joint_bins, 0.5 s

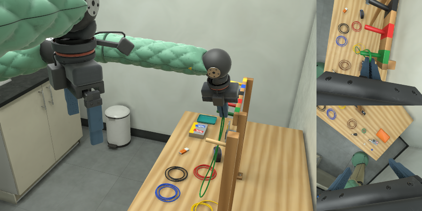R joints 6 124 18 125 -49 89 -142, 498 -409 1522, 0 0 -100, 0 -100 0, 110. L joints 104 -12 -109 39 -84 77 -92, 1022 -248 1313, 36 9 -93, 57 -81 14, 4. Torso joints 858. Camera 357 -880 1799, 48 75 -46, 84 -54 0

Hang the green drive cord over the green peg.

128 128 128 128 128 128 128 255 124 124 127 120 127 126 125 0 128
